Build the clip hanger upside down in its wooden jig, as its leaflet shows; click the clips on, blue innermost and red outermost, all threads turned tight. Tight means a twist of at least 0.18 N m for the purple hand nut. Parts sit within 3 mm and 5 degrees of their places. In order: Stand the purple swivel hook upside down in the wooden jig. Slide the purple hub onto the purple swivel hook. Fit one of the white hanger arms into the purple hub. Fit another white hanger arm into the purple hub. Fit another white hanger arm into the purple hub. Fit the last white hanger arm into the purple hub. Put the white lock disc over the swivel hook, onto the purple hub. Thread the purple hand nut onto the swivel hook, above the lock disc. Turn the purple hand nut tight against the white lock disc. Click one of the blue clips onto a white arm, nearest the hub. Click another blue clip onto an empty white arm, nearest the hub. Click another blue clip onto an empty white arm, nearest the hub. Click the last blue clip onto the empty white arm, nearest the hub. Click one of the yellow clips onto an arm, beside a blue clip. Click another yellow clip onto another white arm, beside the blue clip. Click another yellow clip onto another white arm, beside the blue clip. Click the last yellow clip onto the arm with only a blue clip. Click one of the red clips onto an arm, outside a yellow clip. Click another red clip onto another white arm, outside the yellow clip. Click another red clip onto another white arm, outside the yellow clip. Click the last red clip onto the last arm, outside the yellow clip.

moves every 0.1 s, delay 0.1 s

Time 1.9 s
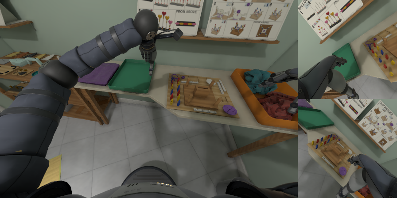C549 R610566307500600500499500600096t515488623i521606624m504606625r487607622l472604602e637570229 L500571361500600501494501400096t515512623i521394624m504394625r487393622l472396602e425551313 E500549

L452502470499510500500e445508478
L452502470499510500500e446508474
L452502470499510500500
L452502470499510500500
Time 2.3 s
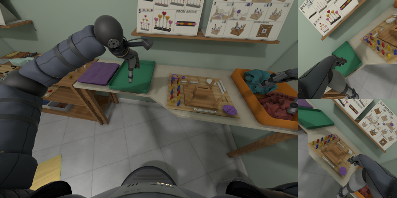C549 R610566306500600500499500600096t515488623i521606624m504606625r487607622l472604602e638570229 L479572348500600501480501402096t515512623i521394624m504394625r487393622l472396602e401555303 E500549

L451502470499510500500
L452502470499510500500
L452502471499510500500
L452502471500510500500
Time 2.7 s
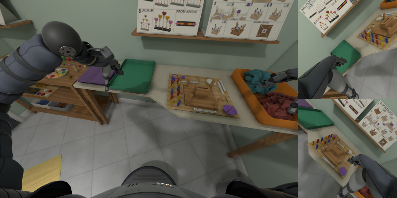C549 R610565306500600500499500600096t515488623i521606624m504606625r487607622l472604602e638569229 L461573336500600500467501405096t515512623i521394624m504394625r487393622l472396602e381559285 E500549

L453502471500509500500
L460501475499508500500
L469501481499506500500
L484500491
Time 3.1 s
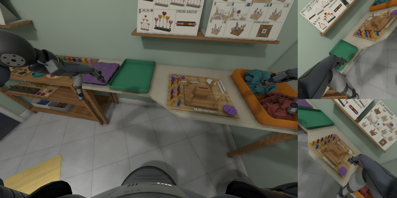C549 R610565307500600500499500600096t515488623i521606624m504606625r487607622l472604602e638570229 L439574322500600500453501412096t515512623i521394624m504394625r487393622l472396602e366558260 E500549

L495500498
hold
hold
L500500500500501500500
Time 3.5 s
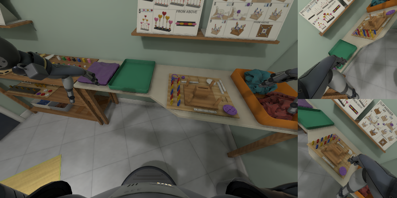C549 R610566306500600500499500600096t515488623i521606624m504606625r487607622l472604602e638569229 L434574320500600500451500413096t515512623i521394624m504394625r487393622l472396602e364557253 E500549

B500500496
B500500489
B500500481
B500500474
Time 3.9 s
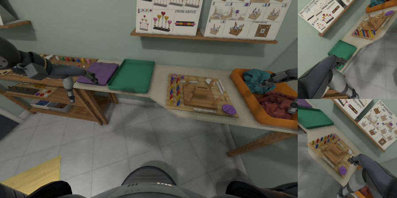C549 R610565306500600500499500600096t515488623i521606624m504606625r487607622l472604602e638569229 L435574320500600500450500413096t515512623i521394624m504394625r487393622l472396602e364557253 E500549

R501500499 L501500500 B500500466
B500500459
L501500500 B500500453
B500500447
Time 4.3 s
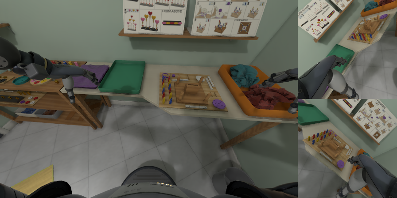C549 R610565306500600500499500600096t515488623i521606624m504606625r487607622l472604602e638570226 L435574320500600500450500413096t515512623i521394624m504394625r487393622l472396602e365557255 E500549

B500500441
R501500499 B500500436
L501499500 B500500432
B500500427
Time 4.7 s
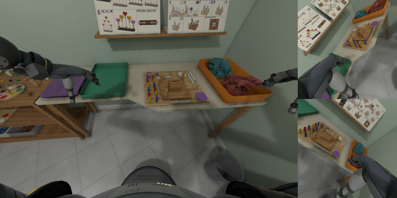C549 R610565306500600500499500600096t515488623i521606624m504606625r487607622l472604602e638570229 L435574320500600500450500413096t515512623i521394624m504394625r487393622l472396602e364557253 E500549

B500500423
L500500500 B500500421
R500500499 B500500419
B500500418
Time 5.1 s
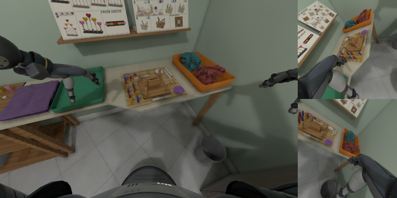C549 R610565306500600500499500600096t515488623i521606624m504606625r487607622l472604602e638570228 L435574320500600500450500413096t515512623i521394624m504394625r487393622l472396602e364557254 E500549

B500500417
B500500417
B500500417
B500500418
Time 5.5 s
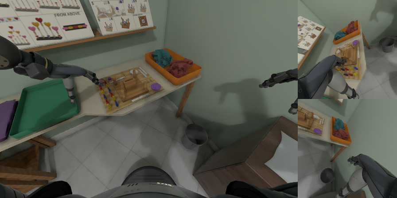C549 R610566306500600500499500600096t515488623i521606624m504606625r487607622l472604602e638570228 L435574320500600500450500413096t515512623i521394624m504394625r487393622l472396602e364557254 E500549

B500500421
B500500424
B500500428
B500500431
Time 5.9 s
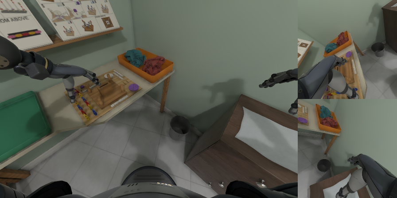C549 R610566306500600500499500600096t515488623i521606624m504606625r487607622l472604602e638570228 L435574320500600500450500413096t515512623i521394624m504394625r487393622l472396602e364557254 E500549

B500500436
B500500442
B500500448
R499499501 L499500499 B500500454
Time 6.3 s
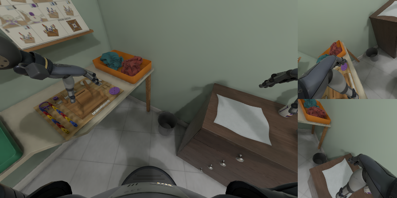C549 R610566306500600500499500600096t515488623i521606624m504606625r487607622l472604602e638570228 L435574320500600500450500413096t515512623i521394624m504394625r487393622l472396602e364557254 E500549

B500500461
R499500500 B500500468
B500500475
L499500500 B500500482
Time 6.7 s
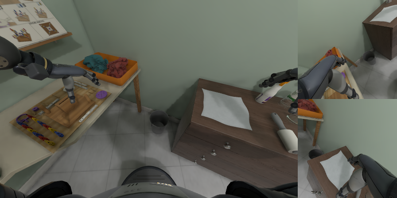C549 R610565306500600500499500600096t515488623i521606624m504606625r487607622l472604602e638570229 L435574320500600500450500413096t515512623i521394624m504394625r487393622l472396602e364557253 E500549

R499500501 B500500490
B502500497
B512500500
B526500500
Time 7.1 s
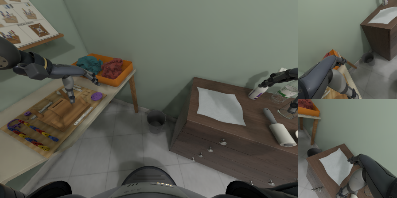C549 R610566306500600500499500600096t515488623i521606624m504606625r487607622l472604602e638570229 L435574320500600500450500413096t515512623i521394624m504394625r487393622l472396602e364557254 E500549

B540500500
B550500501
B556500501
B557500500
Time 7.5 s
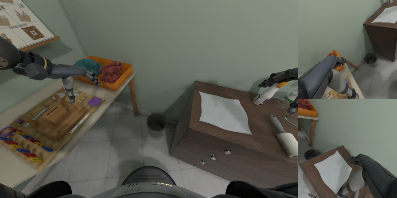C549 R610565306500600500499500600096t515488623i521606624m504606625r487607622l472604602e638570229 L435574320500600500450500413096t515512623i521394624m504394625r487393622l472396602e364557253 E500549

B553500500
B546500500
L500499498 B534500500
B520500500
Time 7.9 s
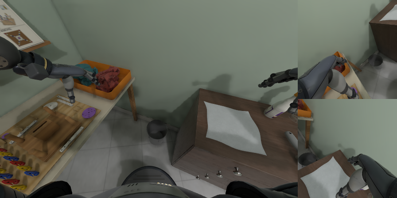C549 R610566306500600500499500600096t515488623i521606624m504606625r487607622l472604602e638569228 L435574320500600500450500413096t515512623i521394624m504394625r487393622l472396602e364557252 E500549

B507500502
B502500507
B503500515
B506500524
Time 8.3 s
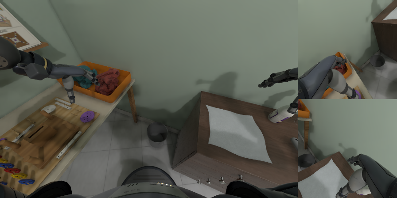C549 R610565307500600500499500600096t515488623i521606624m504606625r487607622l472604602e638569229 L435574320500600500450500413096t515512623i521394624m504394625r487393622l472396602e364557254 E500549

R499501504 L499502503 B508500532
B511501540
R499499500 L499500499500499500500 B513501547
L499499499 B515501553
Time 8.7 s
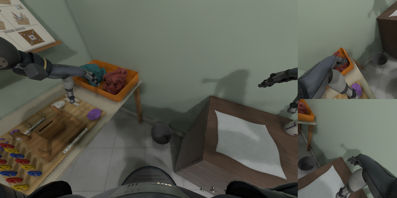C549 R609566306500600500499500600096t515488623i521606624m504606625r487607622l472604602e637569232 L434574319500600500450500413096t515512623i521394624m504394625r487393622l472396602e363557251 E500549

L499500500 B516501559
B518501565
B519501569
B521502574
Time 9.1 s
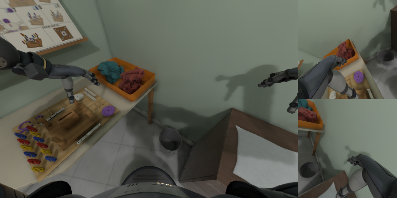C549 R609566307500600500499500600096t515488623i521606624m504606625r487607622l472604602e638569229 L434574319500600500451500413096t515512623i521394624m504394625r487393622l472396602e364557253 E500549

R499500500 B522502578
B522502579
B522502579
R499499500 B522502581
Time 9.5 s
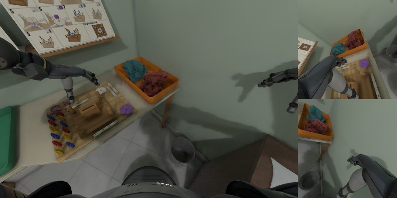C549 R609566307500600500499500600096t515488623i521606624m504606625r487607622l472604602e637569234 L434574319500600500451500413096t515512623i521394624m504394625r487393622l472396602e363557250 E500549

L499500499 B523502581
B523502580
B522502578
B521502576
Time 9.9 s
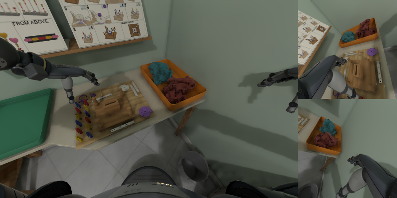C549 R609565307500600500499500600096t515488623i521606624m504606625r487607622l472604602e638569229 L434574319500600500451500413096t515512623i521394624m504394625r487393622l472396602e364557252 E500549

B520502572
B518502568
R500500499 B517502563
B516502557
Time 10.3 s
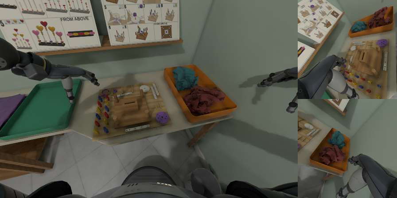C549 R609565307500600500499500600096t515488623i521606624m504606625r487607622l472604602e638569229 L434574319500600500451500413096t515512623i521394624m504394625r487393622l472396602e364557252 E500549

B514501550
R501500499 L501499500 B512501543
B510501537
B508501530
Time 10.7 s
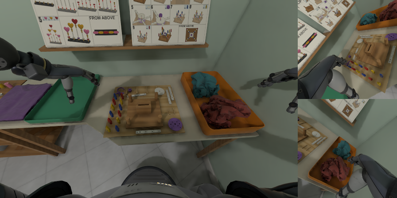C549 R609566307500600500499500600096t515488623i521606624m504606625r487607622l472604602e638569229 L434574319500600500451500413096t515512623i521394624m504394625r487393622l472396602e364557252 E500549

R500499499 B506501522
L501500500 B503501513
R501500498
hold
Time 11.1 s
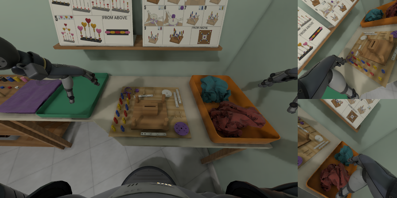C549 R609565307500600500499500600096t515488623i521606624m504606625r487607622l472604602e638569229 L434574319500600500451500413096t515512623i521394624m504394625r487393622l472396602e364557253 E500549

hold
hold
hold
hold
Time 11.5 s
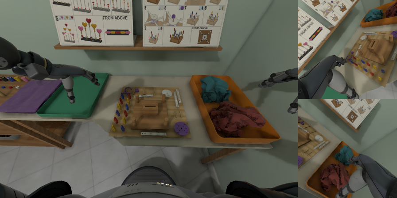C549 R610565306500600500499500600096t515488623i521606624m504606625r487607622l472604602e638570229 L434574320500600500451500413096t515512623i521394624m504394625r487393622l472396602e364557253 E500549

hold
B500500500
B500500494
B500500479
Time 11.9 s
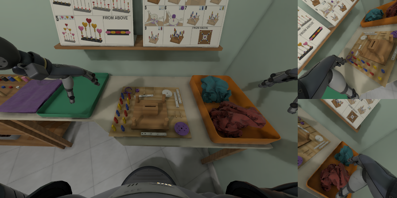C549 R610565306500600500499500600096t515488623i521606624m504606625r487607622l472604602e638570229 L434574320500600500451500413096t515512623i521394624m504394625r487393622l472396602e364557253 E500549

B500500461
R502500499 L502500500 B500500450
B500500450
R501500499 B500500460
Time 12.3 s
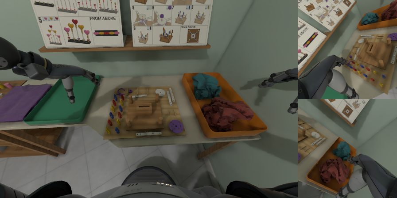C549 R610565306500600500499500600096t515488623i521606624m504606625r487607622l472604602e638570229 L435574320500600500451500413096t515512623i521394624m504394625r487393622l472396602e364557253 E500549

B500500479
R498499500
R497500501 L498500500
hold
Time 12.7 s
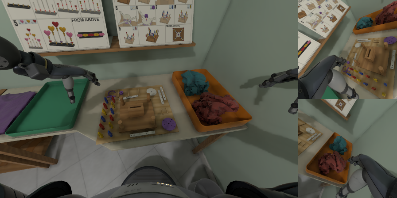C549 R610565306500600500499500600096t515488623i521606624m504606625r487607622l472604602e638570229 L435574320500600500451500413096t515512623i521394624m504394625r487393622l472396602e364557253 E500549

hold
R501500500
hold
hold
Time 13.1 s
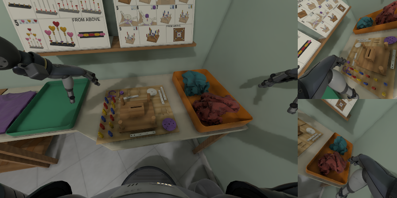C549 R609566306500600500499500600096t515488623i521606624m504606625r487607622l472604602e638570229 L435574320500600500451500413096t515512623i521394624m504394625r487393622l472396602e364557253 E500549

hold
Lm500503500
Li498500500m500520498r500513502l500503502
Li496500500m500547483r500540494l502524507
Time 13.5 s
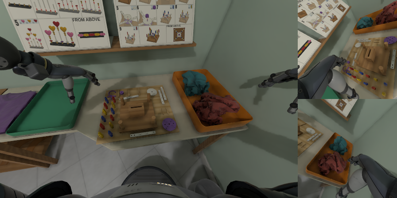C549 R610566306500600500499500600096t515488623i521606624m504606625r487607622l472604602e638570229 L435574320500600500451500413096t515512623i521394624m504396625r487394622l472396602e364557253 E500549

Li495500500m502555459r502561468l506556494
Lm502538455r503550450l507560465
Li498500500m502514469r502523458l504536454
Lr501504479l501508468
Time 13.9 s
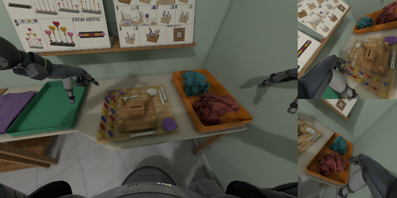C549 R610566306500600500499500600096t515488623i521606624m504606625r487607622l472604602e638570229 L435574320500600500451500413072t515512623i516396624m506455582r490459582l479460583e364557253 E500549

Lm500500496l500499486
Lt500499500i500502500r500500494
L499504504500498500500t500490501i500510501
L498509511500494500500t500486501i500513501
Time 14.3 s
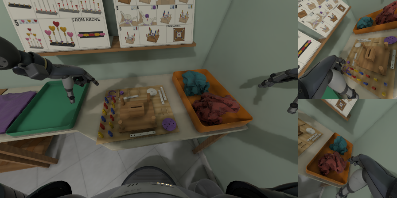C549 R610566306500600500499500600096t515488623i521606624m504606625r487607622l472604602e638570229 L435574320500600500451500413070t515511623i515397624m506456575r490460568l478461560e364557253 E500549

L497515519500490500500t500486499i500515494
L496520525500487500500t500488493i500514487
L495523528500485500500t500487485i500513484
L495524530500483500500t501490485i501510489
